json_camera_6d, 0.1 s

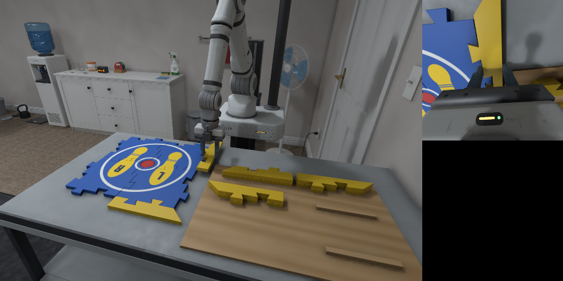R -6 54 924, -1 89 45, 96 13 -24, 43. Base. Camera 502, 0 -89 -45
{"arm": {"position": [-0.006, 0.054, 0.924], "rotation": [0.269, -0.432, 0.861, 0.963, 0.130, -0.236], "gripper": 0.043}, "base": [0.000, 0.000, 0.000]}

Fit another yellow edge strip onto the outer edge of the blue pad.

{"arm": {"position": [-0.009, 0.057, 0.925], "rotation": [0.269, -0.433, 0.860, 0.963, 0.130, -0.236], "gripper": 0.033}, "base": [0.000, 0.000, 0.000]}
